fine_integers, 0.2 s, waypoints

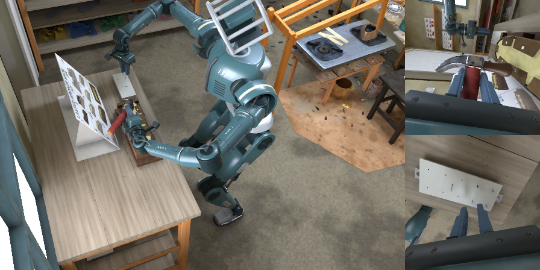R 410 -410 74, -1 0 -100, 50 -86 -1, 20. L 502 -43 183, 0 -100 -8, 11 8 -99, 31. Base. Camera 763 1140 1476, -30 -57 -77, -91 40 7
40966,-41000,7450,-30287,-8181,173,1986,50232,-4284,18303,1270,22599,-20763,3055,0,0,0

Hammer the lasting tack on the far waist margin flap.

40938,-40962,7537,-30258,-8393,80,1986,50741,-4003,26713,358,22224,-22083,0,19,21,-5
